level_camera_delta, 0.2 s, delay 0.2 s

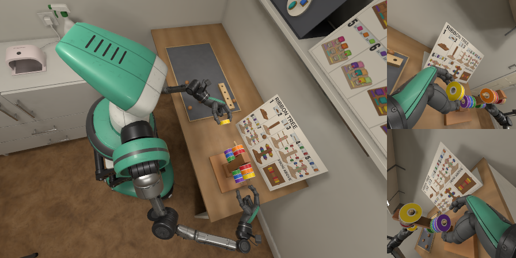R 350 856 106, -32 -4 95, 93 20 32, 61, tips 15 9 124, 23 85 125, 6 85 125, -10 40 66, -22 39 59. L 252 780 426, 31 26 -91, -90 -21 -37, 47, tips 14 -15 124, 24 -77 125, 6 -77 125, -10 -42 56, -22 -42 51. Base. Camera 1783, 12 90 43, 99 -13 0

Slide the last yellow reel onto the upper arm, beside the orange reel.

R500500500500500500501t500500500i500500500m500500500r500500500l500500500 L520477428474501489485t502487498i499507499m500506498r500500500l501501501 B500500500
